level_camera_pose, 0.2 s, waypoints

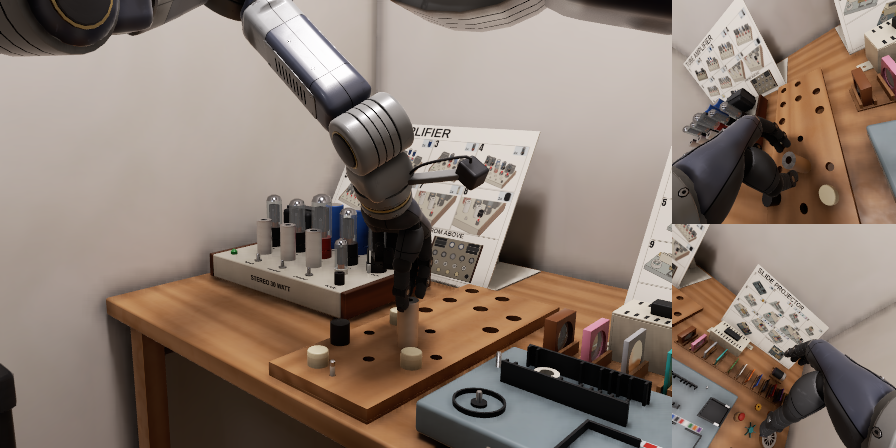R 402 11 484, 0 100 0, 69 0 72, 96, tips 15 -12 123, 21 106 124, 4 106 125, -13 107 122, -28 104 102. L 92 255 747, 0 100 0, -37 0 -93, 36, tips 15 -22 124, 24 -73 125, 7 -72 126, -10 -40 66, -21 -39 60. Base. Camera 342, 0 22 98, 100 0 0
R601503371500600500569500572096t500500500i500500500m500500500r500500500l500500500 L523564437500600500463500407036t500500500i500500500m500500500r500500500l500500500 B500500500

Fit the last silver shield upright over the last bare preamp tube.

L523566437500600500463500407036t501500500r500500501l501500500
